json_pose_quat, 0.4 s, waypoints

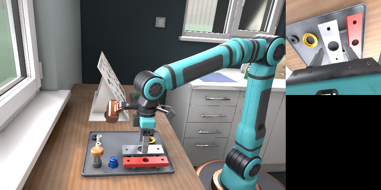R 650 175 47, 1 0 -100, 3 100 0, 63. Camera 784 800 473, -17 -92 -35, -98 16 8
{"arm": {"position": [0.650, 0.175, 0.047], "rotation": [0.004, 0.013, 1.000, -0.001], "gripper": 0.063}}

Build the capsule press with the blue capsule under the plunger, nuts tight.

{"arm": {"position": [0.650, 0.175, 0.025], "rotation": [0.001, 0.009, 1.000, 0.001]}}
